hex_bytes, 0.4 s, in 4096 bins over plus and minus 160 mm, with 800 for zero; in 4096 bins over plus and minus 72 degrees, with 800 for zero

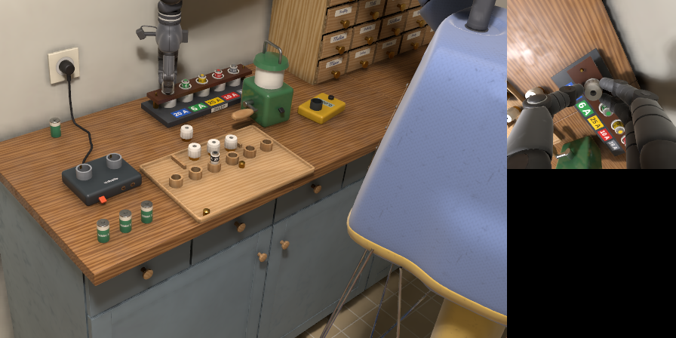R -156 864 1626, -1 100 0, -12 0 99, 26, tips 0 -25 177, 15 23 178, -15 25 179. Camera 1817, 5 57 82, 100 -9 0

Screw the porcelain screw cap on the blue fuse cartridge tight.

80A80D8127FF806B99F1A8008947C58007977D380078E7CF
